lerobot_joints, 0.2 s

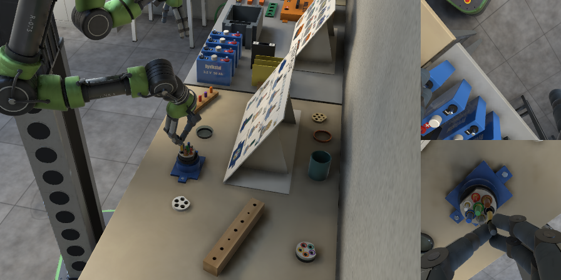R joints -11 -34 125 19 -60 151, 283 -147 966, -7 -1 -100, -80 -59 6, 0, tips 0 -7 145, 12 10 147, -12 5 145. L joints 31 -16 126 -42 -105 -104, 272 420 1042, 0 0 -100, -51 86 0, 126, tips 0 75 145, 12 -74 147, -12 -74 147. Torso joints 813. Base. Camera 302 -1180 1802, 5 77 -64, 100 -7 0
{"right_j1.pos": -11.3, "right_j2.pos": -33.8, "right_j3.pos": 125.2, "right_j4.pos": 19.0, "right_j5.pos": -59.7, "right_j6.pos": 150.6, "right_grip.pos": 0, "right_thumb_x.pos": 0.0, "right_thumb_y.pos": -6.7, "right_thumb_z.pos": 145.5, "right_index_x.pos": 11.5, "right_index_y.pos": 9.8, "right_index_z.pos": 146.9, "right_middle_x.pos": -11.5, "right_middle_y.pos": 4.7, "right_middle_z.pos": 144.6, "left_j1.pos": 31.4, "left_j2.pos": -16.3, "left_j3.pos": 126.2, "left_j4.pos": -41.6, "left_j5.pos": -104.6, "left_j6.pos": -103.9, "left_grip.pos": 100, "left_thumb_x.pos": 0.0, "left_thumb_y.pos": 75.2, "left_thumb_z.pos": 145.4, "left_index_x.pos": 11.5, "left_index_y.pos": -74.1, "left_index_z.pos": 146.5, "left_middle_x.pos": -11.5, "left_middle_y.pos": -74.1, "left_middle_z.pos": 146.5, "t1.pos": 813.0, "forward.pos": 0.0, "left.pos": 0.0, "turn_left.pos": 0.0}

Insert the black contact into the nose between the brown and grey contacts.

{"right_j1.pos": -10.6, "right_j2.pos": -33.6, "right_j3.pos": 123.0, "right_j4.pos": 20.1, "right_j5.pos": -58.1, "right_j6.pos": 149.0, "right_grip.pos": 0, "right_thumb_x.pos": 0.0, "right_thumb_y.pos": -1.2, "right_thumb_z.pos": 143.0, "right_index_x.pos": 11.5, "right_index_y.pos": 1.2, "right_index_z.pos": 143.7, "right_middle_x.pos": -11.5, "right_middle_y.pos": 4.1, "right_middle_z.pos": 144.3, "left_j1.pos": 31.4, "left_j2.pos": -16.2, "left_j3.pos": 126.2, "left_j4.pos": -41.6, "left_j5.pos": -104.6, "left_j6.pos": -103.9, "left_grip.pos": 100, "left_thumb_x.pos": 0.0, "left_thumb_y.pos": 75.2, "left_thumb_z.pos": 145.4, "left_index_x.pos": 11.5, "left_index_y.pos": -74.1, "left_index_z.pos": 146.5, "left_middle_x.pos": -11.5, "left_middle_y.pos": -74.1, "left_middle_z.pos": 146.5, "t1.pos": 813.0, "forward.pos": 0.1, "left.pos": 0.0, "turn_left.pos": 0.0}
